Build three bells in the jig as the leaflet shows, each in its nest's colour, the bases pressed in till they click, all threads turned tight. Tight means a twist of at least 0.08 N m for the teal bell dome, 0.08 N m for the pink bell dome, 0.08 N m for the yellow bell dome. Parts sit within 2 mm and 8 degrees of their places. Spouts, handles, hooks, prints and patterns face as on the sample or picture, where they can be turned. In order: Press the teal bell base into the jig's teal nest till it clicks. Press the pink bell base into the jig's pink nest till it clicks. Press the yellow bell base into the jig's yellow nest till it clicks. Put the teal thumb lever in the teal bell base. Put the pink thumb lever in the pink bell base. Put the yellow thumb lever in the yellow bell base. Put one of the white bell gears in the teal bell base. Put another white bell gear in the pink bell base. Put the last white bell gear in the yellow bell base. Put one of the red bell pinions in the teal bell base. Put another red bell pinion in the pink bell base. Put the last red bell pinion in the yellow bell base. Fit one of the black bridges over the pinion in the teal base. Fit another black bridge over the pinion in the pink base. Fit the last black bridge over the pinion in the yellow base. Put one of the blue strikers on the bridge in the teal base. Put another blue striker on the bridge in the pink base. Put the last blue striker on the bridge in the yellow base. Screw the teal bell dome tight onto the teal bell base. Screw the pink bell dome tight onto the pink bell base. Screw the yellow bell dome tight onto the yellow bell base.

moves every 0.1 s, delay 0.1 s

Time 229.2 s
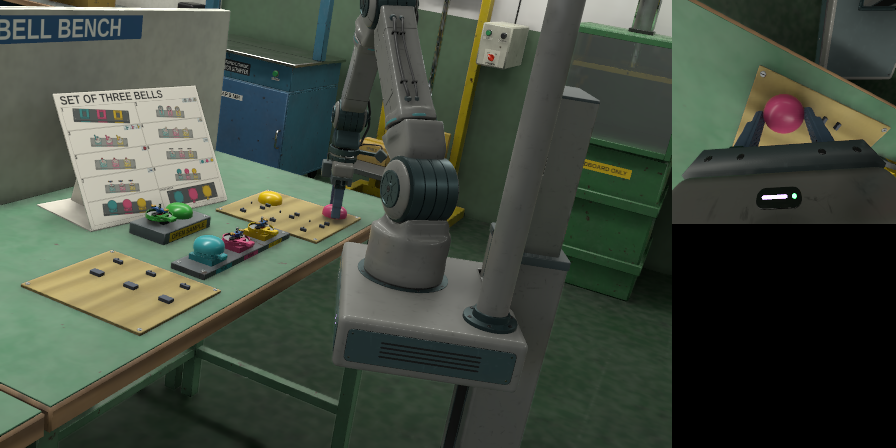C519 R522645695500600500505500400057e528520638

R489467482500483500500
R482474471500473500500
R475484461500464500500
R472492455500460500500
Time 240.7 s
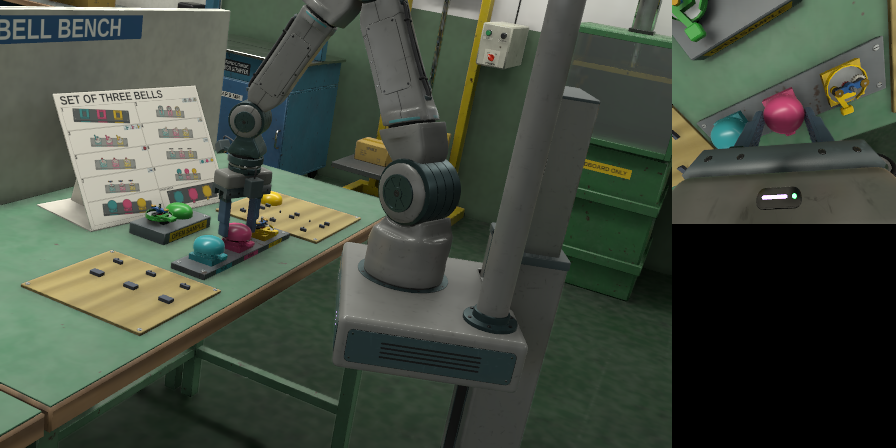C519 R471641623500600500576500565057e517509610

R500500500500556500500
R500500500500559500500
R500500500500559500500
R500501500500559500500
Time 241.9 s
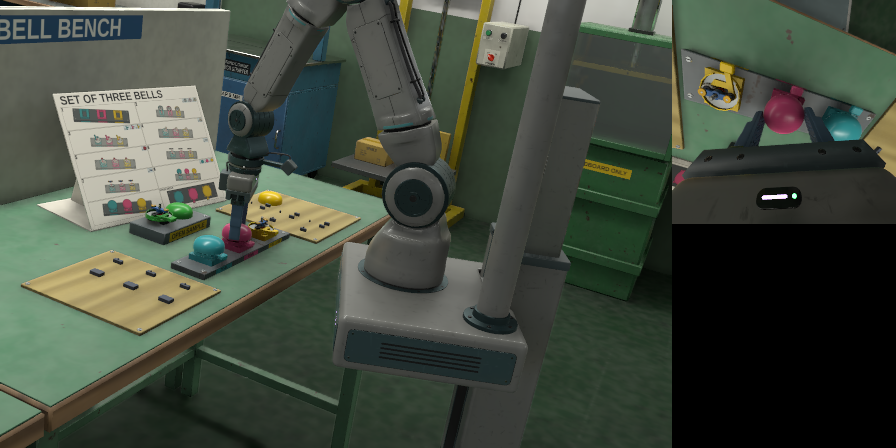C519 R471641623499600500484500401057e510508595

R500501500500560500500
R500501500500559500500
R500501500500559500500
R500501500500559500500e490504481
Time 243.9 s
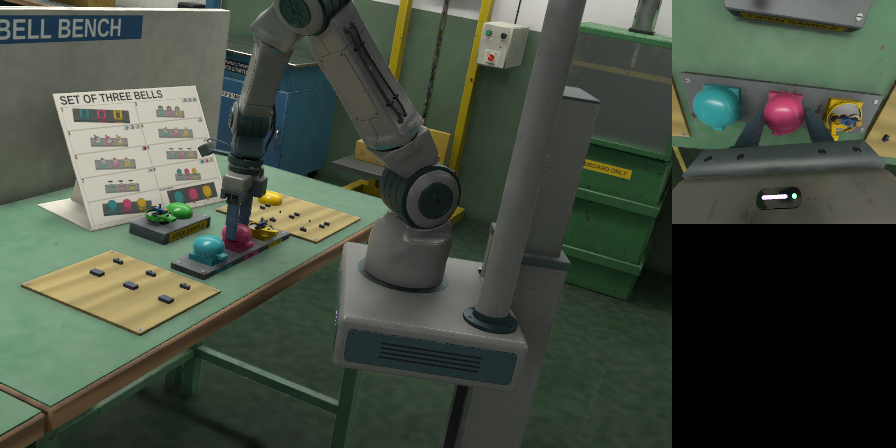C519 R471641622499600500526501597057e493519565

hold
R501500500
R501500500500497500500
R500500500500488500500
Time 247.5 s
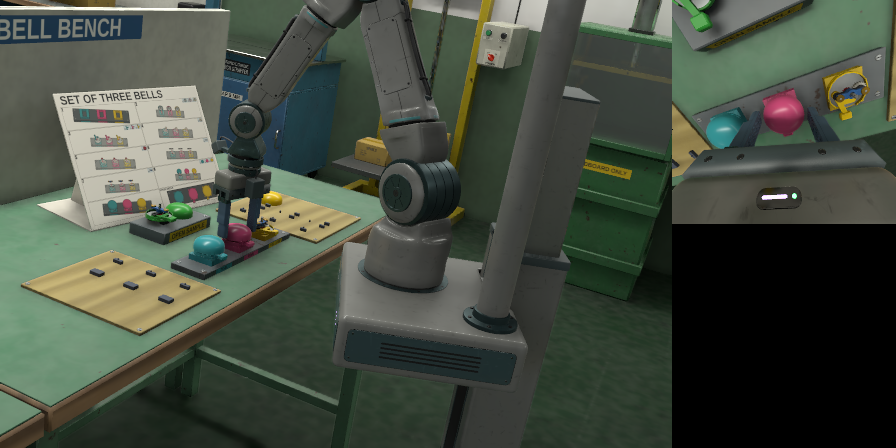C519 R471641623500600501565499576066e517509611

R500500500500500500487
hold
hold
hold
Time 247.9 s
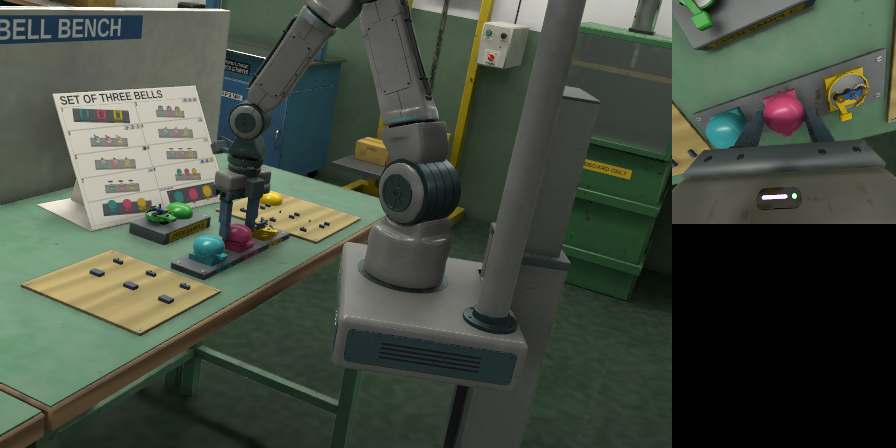C519 R471641623500600501565499576058e517509611

R500500500500502500500
R500500500500512500493
R500500500500525500504
R500500500500540500500
R500500500500552500500
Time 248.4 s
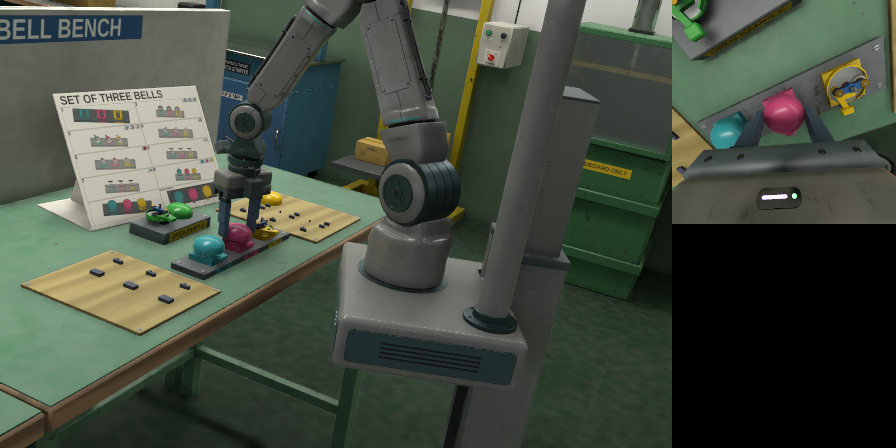C519 R471641623500600501576499564058e517509610

R500500500500558500500
R500500500500559500500
R500500500500559500500
R500500500500560500500
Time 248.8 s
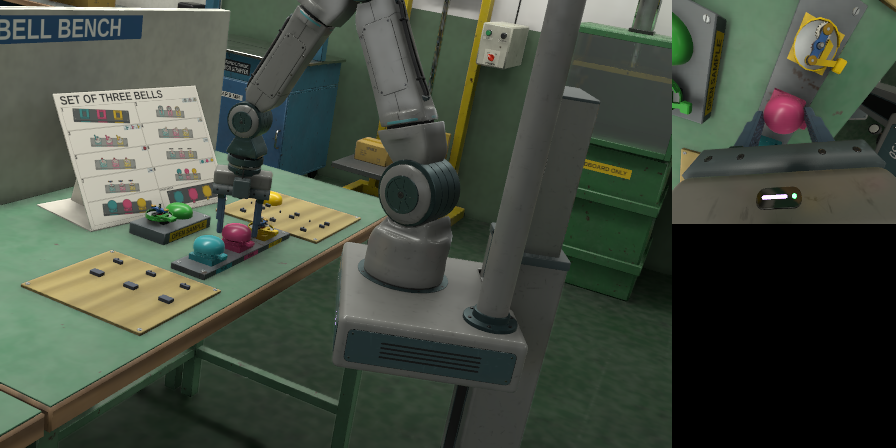C519 R471641623500600500600500494058e514508605

R500500500500560500500
R500500500500559500500
R500500500500559500500
R500500500500559500500
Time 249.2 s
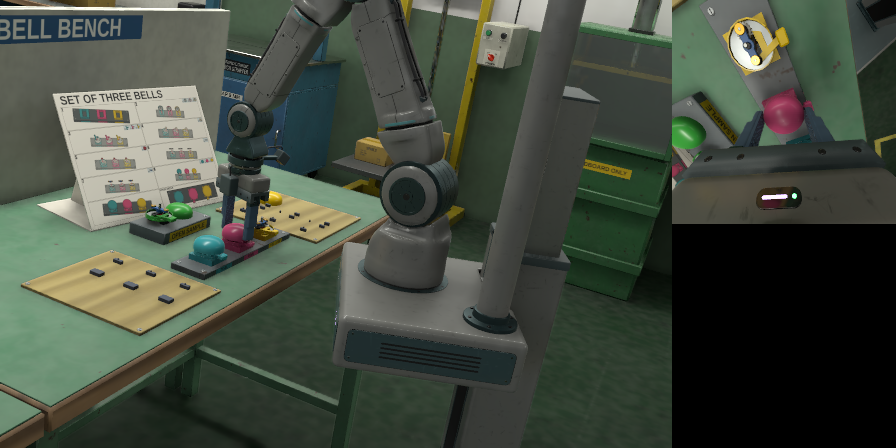C519 R471641623500600500562500422058e512508600

R500500500500560500500e492501482
R500500500500559500500
R500500500501559500500
R500500500500559500500
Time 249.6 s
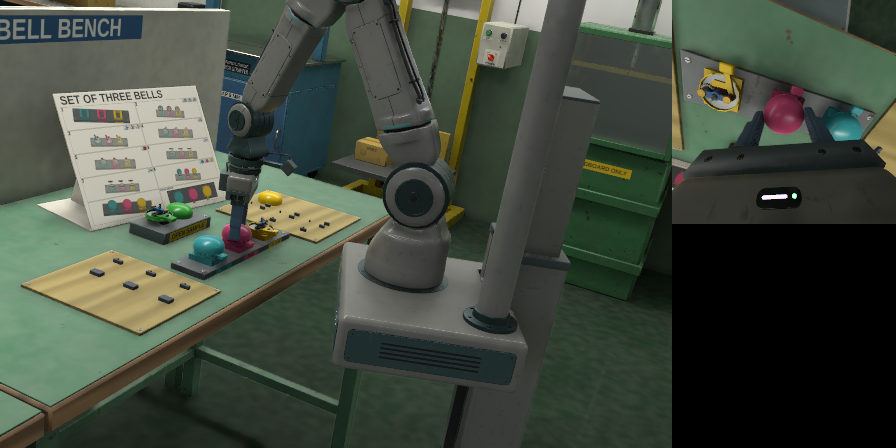C519 R471641623499600500484499401058e509509593

R500500500500560500500
R500500500500560500500
R500500500500559500500
R500500500500559500500
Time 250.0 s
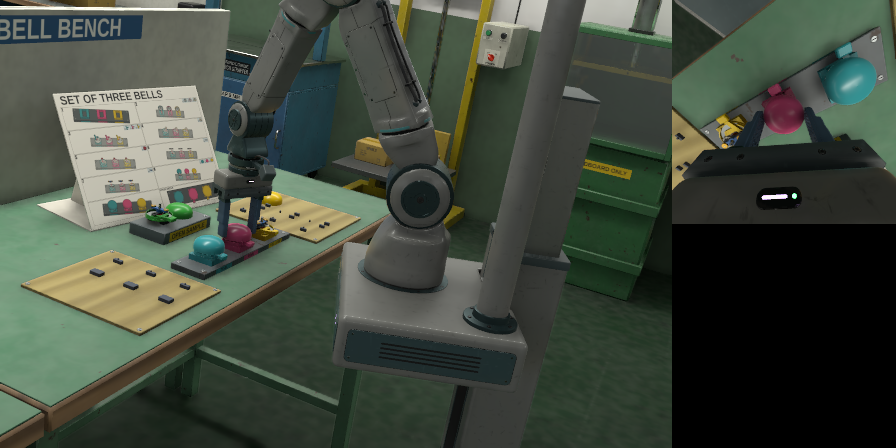C519 R471641622499600500416499446058e506510588

R500501500500559500500
R500501500500559500500
R500501500500559500500
R500501500500560500500
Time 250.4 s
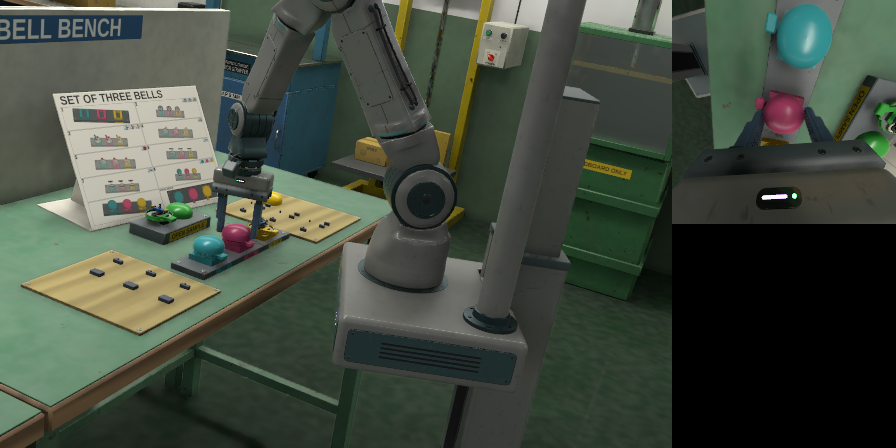C519 R471641622499600500403499525058e502511581

R500501500500560500500
R501501500500559500500
R501501500500559500500
R501501500500558499500
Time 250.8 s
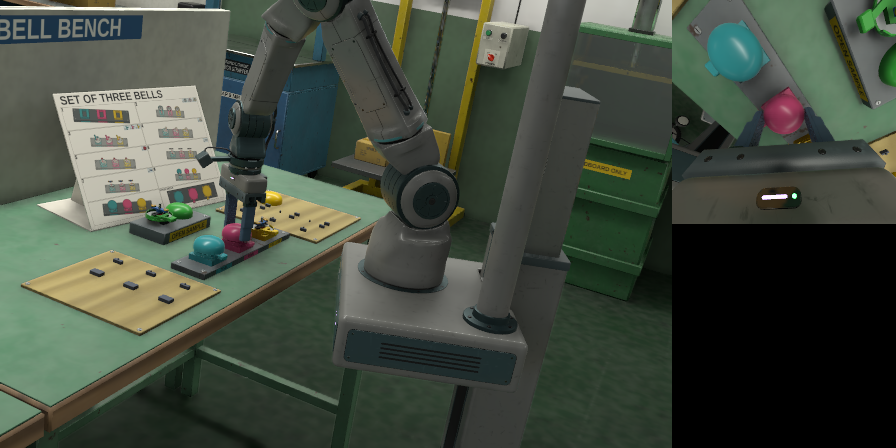C519 R471641622499600500454500589058e498514573

R501501500500548499500
R501501500500535500500
R500501500500520500500
hold
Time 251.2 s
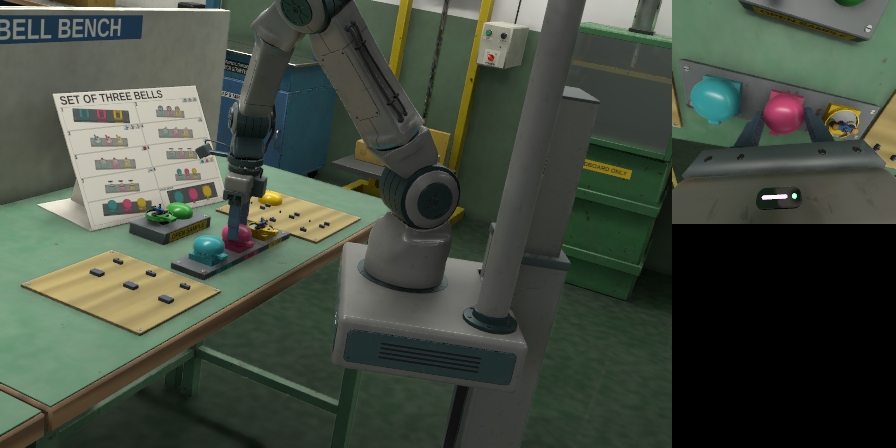C519 R471641622499600500519500598058e493519566

hold
hold
R501501500499499500510
R501501500499499500508
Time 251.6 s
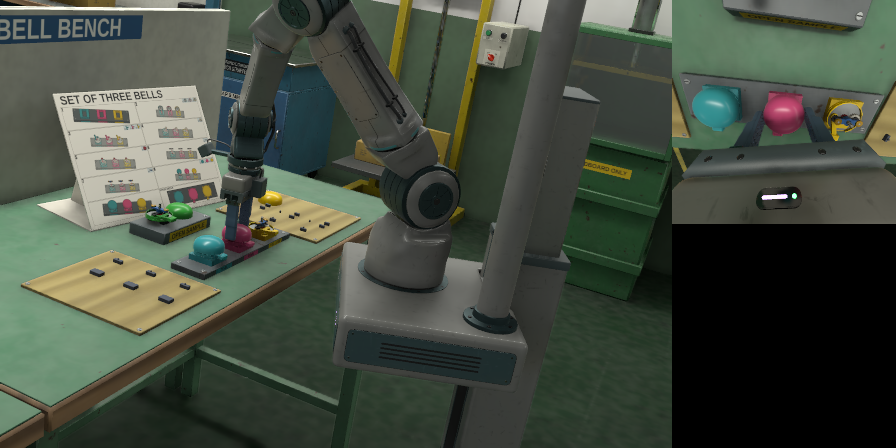C519 R471641622499600500527500596058e493519565

R500500500
hold
R500500500500493500500
R500500500501482500500
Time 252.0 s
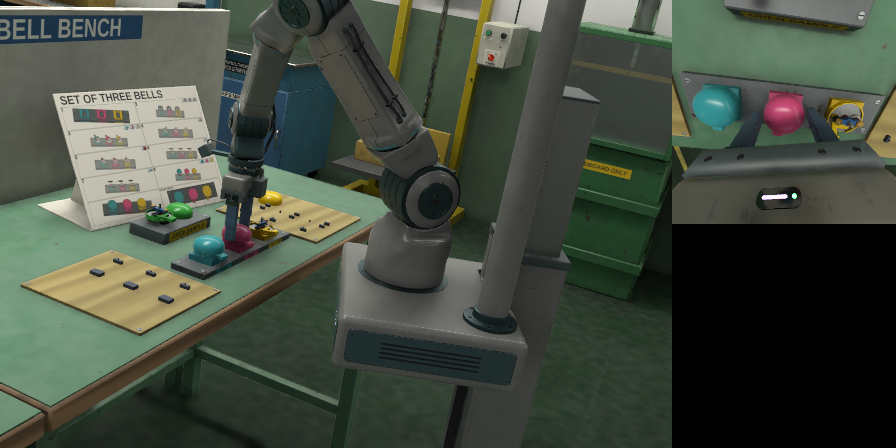C519 R471641622499600499526501597066e493519565

R500500500500467500500
R500500500500453500500
R500500501500444500500
R500500500500441500500e510490519
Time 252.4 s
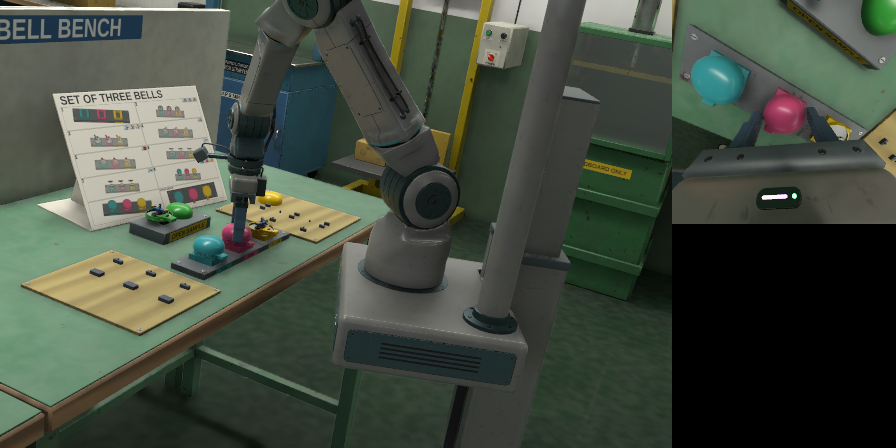C519 R471641622499600499475500597066e495516570

R500499500500441500500
R500499500500441500500
R500500500500441500500
R500500500500440500500
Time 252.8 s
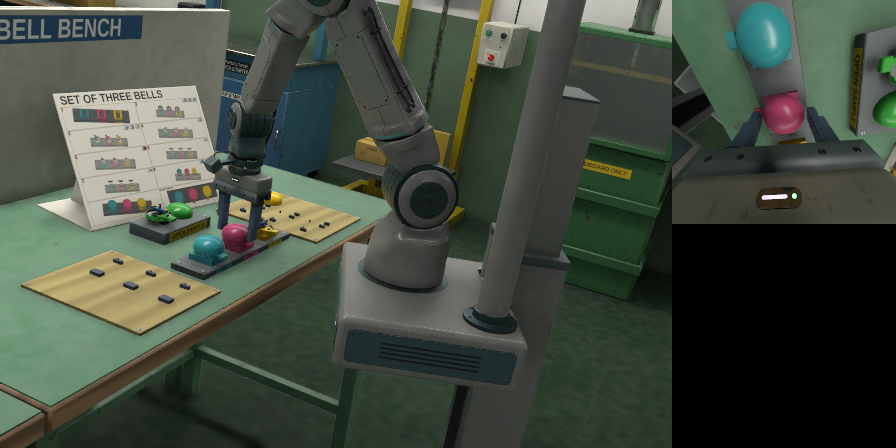C519 R471641622499600500412500547066e500512578

R500500500500440500500
R501500500500441500500
R500500500500441500500
R500500500500441500500
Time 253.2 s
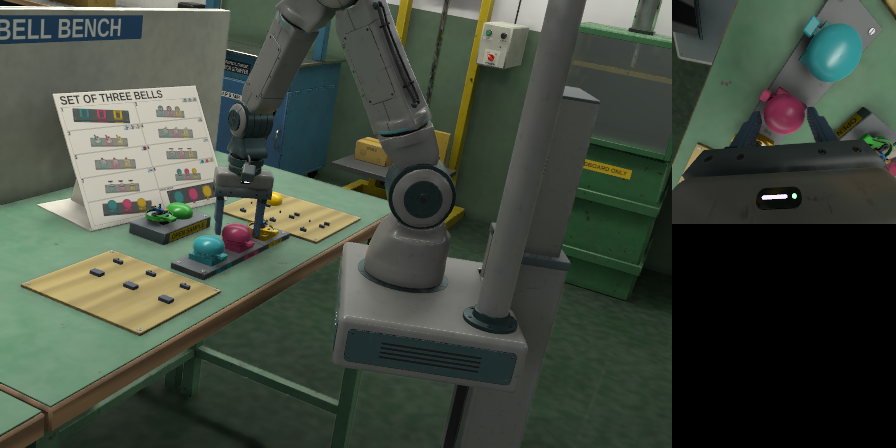C519 R471641622499600500406499466066e504510585

R500499500500441500500
R500500500500441499500
R500500500500440499500
R500500500500440500500
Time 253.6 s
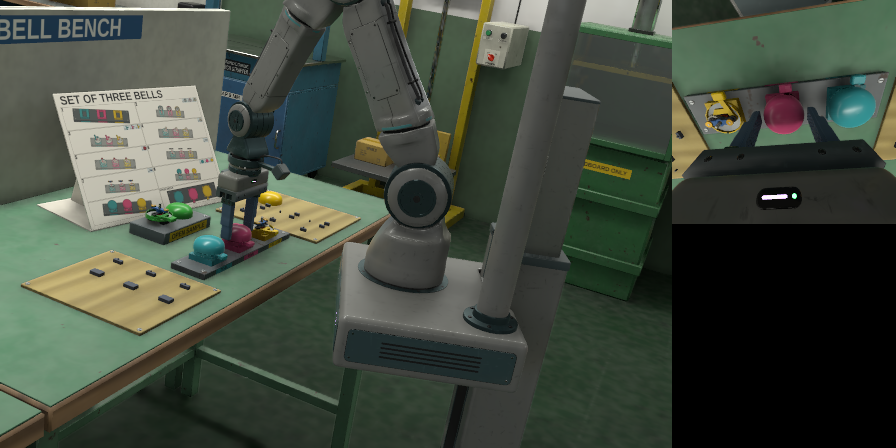C519 R471641622500600500462500408066e508509592

R500499500500441500500e506499512
R500500500500441500500
R500500500500441500500
R500500501500441500500
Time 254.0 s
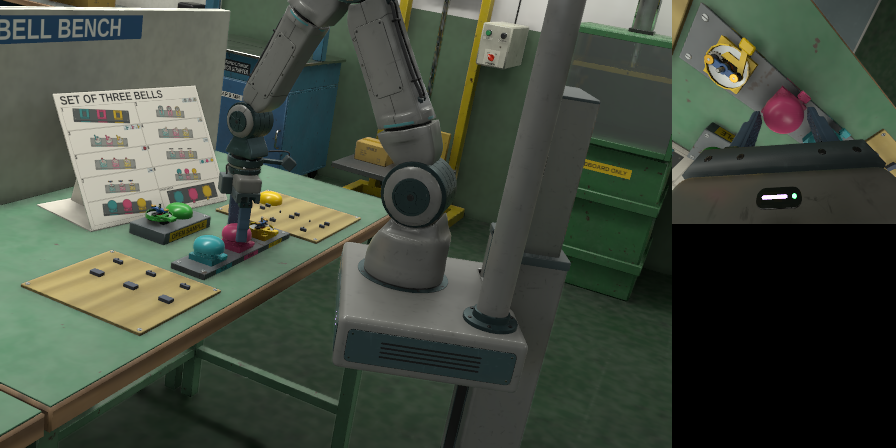C519 R471641622500600500543500410066e510508597

R500500500500441500500
R500500500500440500500
R500500500500440500500
R500500500500441500500
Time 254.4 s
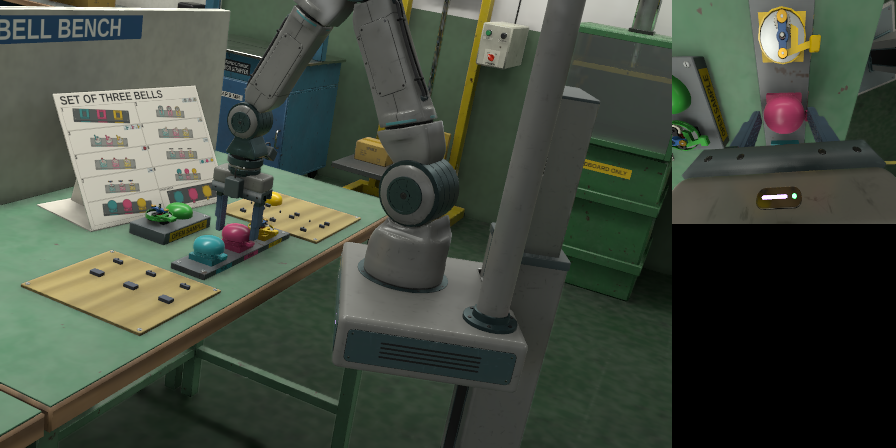C519 R471641623500600500596500471066e513508603

R500500500500441500500e505501511
R500500500500441500500
R500500500500447500500
R500500500500458500500
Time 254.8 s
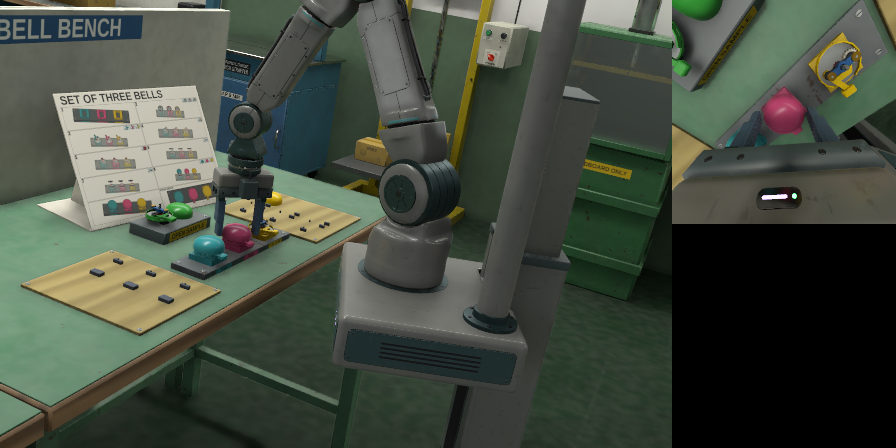C519 R471641623500600501586500551066e516509608

R500500500500472500500
R501500500500487500500
hold
R500500500
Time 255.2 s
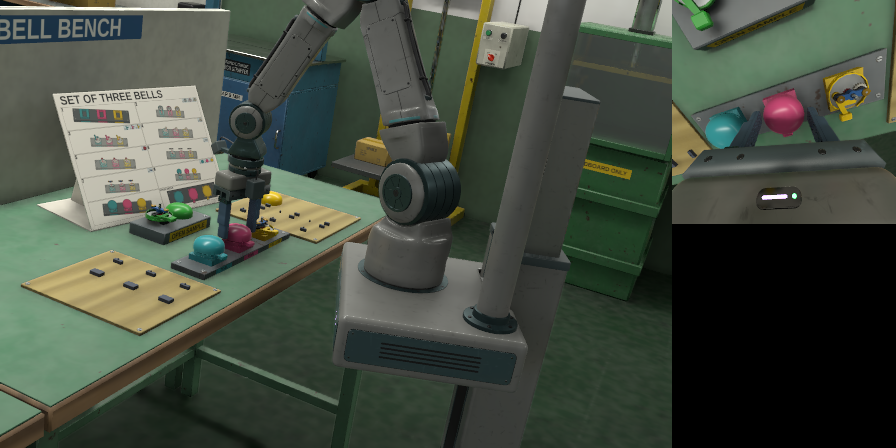C519 R471641623500600501565500576066e517509611

R500500499500500500487
hold
R500500500
hold
R500500500500507500493
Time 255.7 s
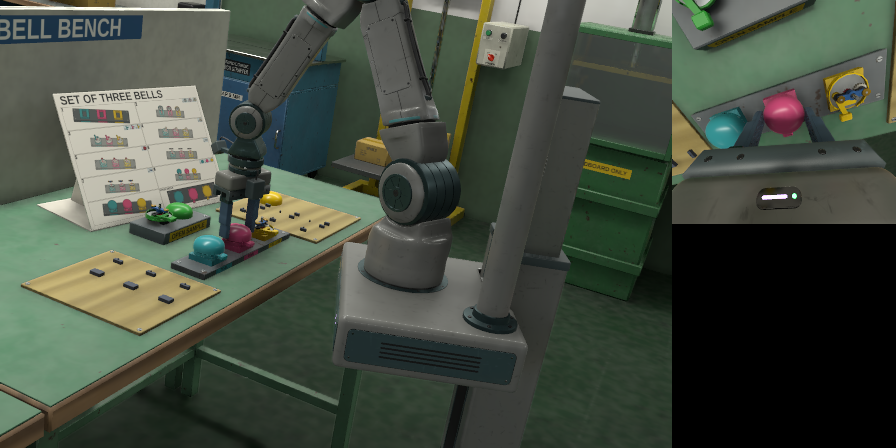C519 R471641623500600501565500576058e517509611

R500500500500518500504
R500500500500533500500
R500500500500547500500
R500500500500556500500
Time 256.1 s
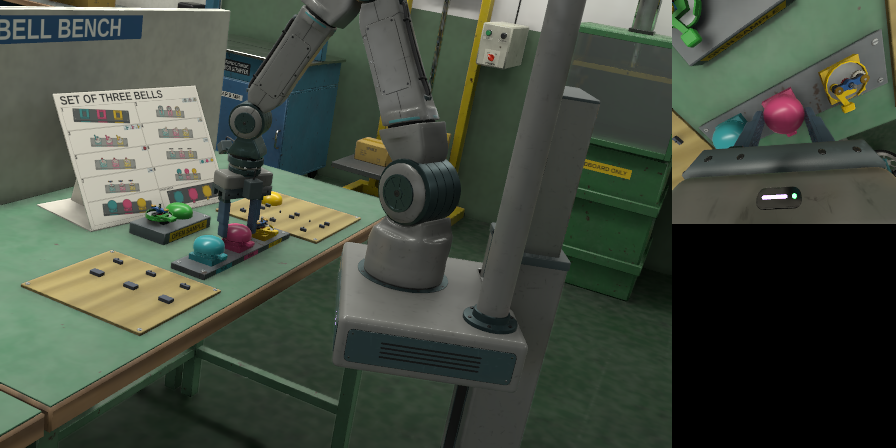C519 R471641623500600501581500559058e517509609

R500500500500559500500
R500500500500560500500
R500500500500560500500
R500500500500559500500
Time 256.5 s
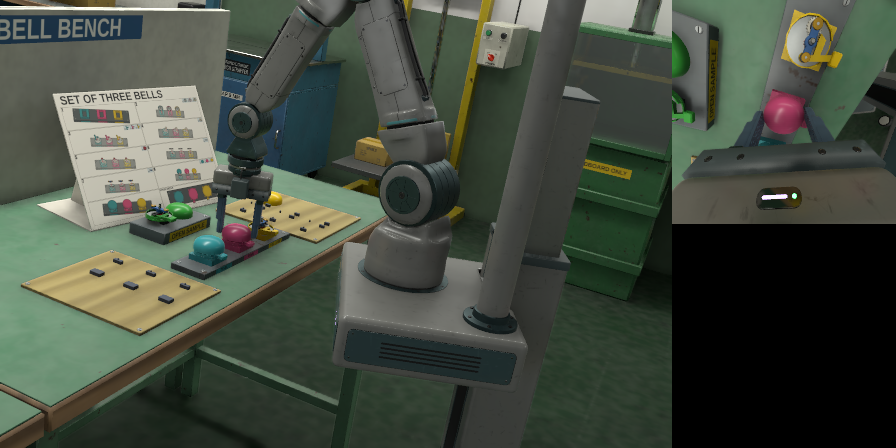C519 R471641623500600501598500483058e514508604

R500500500500559500500
R500500500500559500500
R500500500500560500500
R500500500500560500500
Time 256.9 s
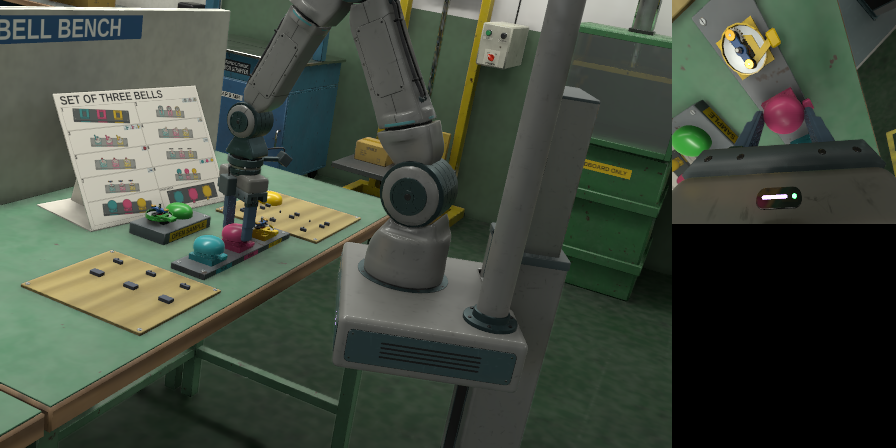C519 R471641623500600500554500416058e511508599

R500500500500559500500
R500500500500559500500
R500500500500559500500
R500500500500559500500e491503482
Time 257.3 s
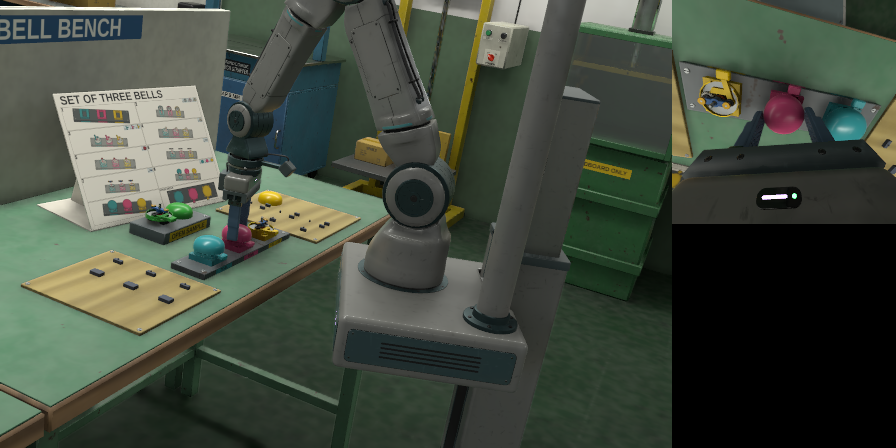C519 R471641623500600500474500404058e508509593

R500500500500559500500
R500500500500560500500
R500500500500560500500
R500500500500559500500
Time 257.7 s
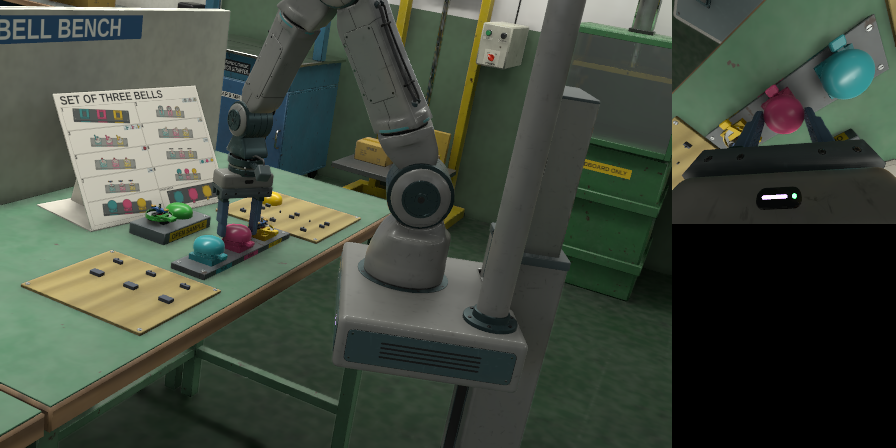C519 R471641622499600499411499455058e505510587

R500501500500559500500
R500501500500559500500
R500501500500560500500
R500501500500560500500
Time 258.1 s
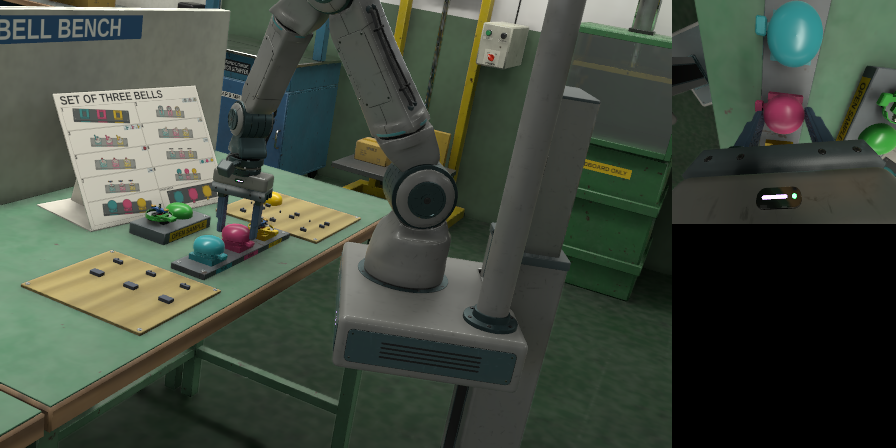C519 R471641622499600499406499535058e501512580

R501500500500561500500
R501501500501557500500
R502501501500551499500
R500500500500543499500
